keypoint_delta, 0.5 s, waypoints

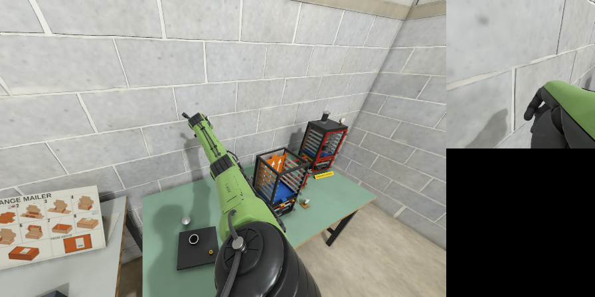R -131 392 811, -35 83 43, 61 -15 78, 29, tips 16 17 107, 16 77 108, 7 44 74, -10 40 66. Base. Head -65 32. Camera 1556, 0 53 85, 100 0 0

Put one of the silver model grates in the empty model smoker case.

R499500500503500503497501496t500500500i500500500m500500500r500500500 B500500386
